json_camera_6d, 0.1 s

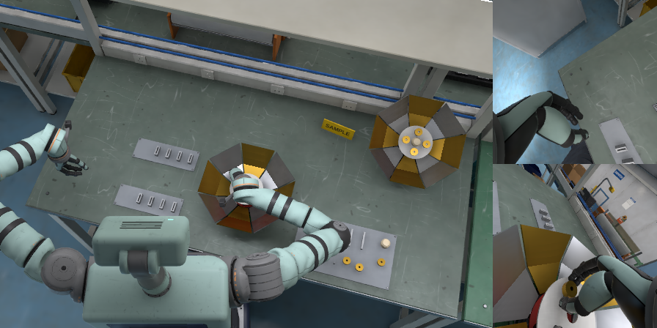R -32 69 1734, 3 41 91, -26 -88 40, 29, tips 13 19 104, 20 60 105, 6 60 105. L -521 17 1648, 61 34 72, 79 -38 -48, 16, tips 13 -25 105, 20 -54 105, 6 -54 106. Base. Camera 1718, -1 -41 -91
{"right": {"position": [-0.032, 0.069, 1.734], "rotation": [-0.965, 0.250, -0.076, -0.259, -0.877, 0.405], "gripper": 0.029, "thumb": [0.013, 0.019, 0.104], "index": [0.020, 0.060, 0.105], "middle": [0.006, 0.060, 0.105]}, "left": {"position": [-0.521, 0.017, 1.648], "rotation": [-0.113, -0.860, 0.498, 0.787, -0.384, -0.483], "gripper": 0.016, "thumb": [0.013, -0.025, 0.105], "index": [0.020, -0.054, 0.105], "middle": [0.006, -0.054, 0.106]}, "base": [0.000, 0.000, 0.000]}

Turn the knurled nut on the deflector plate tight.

{"right": {"position": [-0.032, 0.069, 1.733], "rotation": [-0.743, 0.614, -0.266, -0.669, -0.672, 0.317], "gripper": 0.028, "thumb": [0.013, 0.019, 0.104], "index": [0.020, 0.060, 0.105], "middle": [0.006, 0.060, 0.105]}, "left": {"position": [-0.521, 0.017, 1.648], "rotation": [-0.114, -0.860, 0.498, 0.787, -0.384, -0.483], "gripper": 0.017, "thumb": [0.013, -0.025, 0.105], "index": [0.020, -0.053, 0.105], "middle": [0.006, -0.054, 0.106]}, "base": [0.000, 0.000, 0.000]}
